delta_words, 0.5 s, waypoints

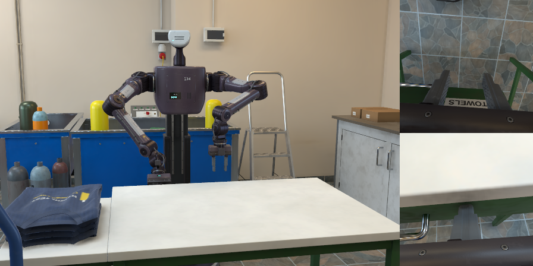R -184 616 1909, 12 71 -69, -99 0 -17, 0. L 103 517 2086, 0 100 0, 99 0 16, 48. Base. Camera 1349, 0 16 99, 100 0 0

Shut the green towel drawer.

R left 4 up 4 away 27 tipaway 1 open 15 L right 5 up 3 away 4 tipaway 0 open 3 B500500500
